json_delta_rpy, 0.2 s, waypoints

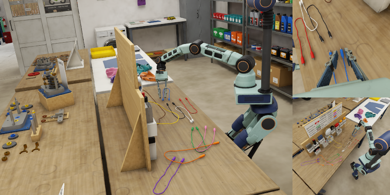R 628 -108 40, -7 57 -82, 99 12 0, 28. Base. Camera 219 2096 855, 22 -91 -34, -97 -20 -10

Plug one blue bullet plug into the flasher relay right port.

{"arm": {"position": {"x": 0.0, "y": 0.0, "z": -13.0}, "rotation": {"roll": -0.1, "pitch": -0.1, "yaw": 0.0}}, "base": {"forward": 0.0, "left": 0.1, "turn_left": 0.0}}
